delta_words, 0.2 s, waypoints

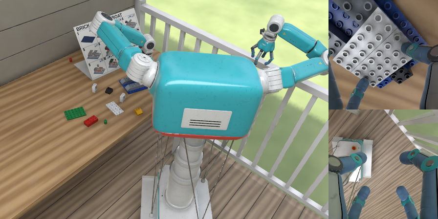R 578 861 1344, -1 99 12, 77 9 -63, 62, tips 0 -38 123, 38 0 123, 0 37 123, -38 0 123. L 1 1087 1432, -1 100 0, -52 0 86, 66, tips 0 39 121, 96 0 108, 0 -40 121, -96 0 109. Base. Camera 1134, 7 68 73, 99 -10 0

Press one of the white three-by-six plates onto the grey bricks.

R right 0 close 1t500500500i500500500m500500500r500500500 L down 10 near 1 tipaway 0 open 1t500501500i500500499m500499499r500500500 B500500500
